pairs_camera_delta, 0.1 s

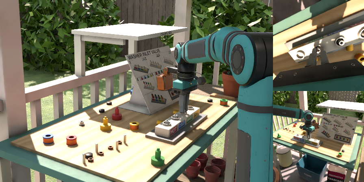R 187 71 1378, -2 96 27, -64 20 -74, 13. Base. Camera 517, 2 -96 -27

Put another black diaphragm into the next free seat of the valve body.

position x=+0 y=+0 z=+0 grip=+11 | base forward=+0 left=+0 turn_left=+0.0
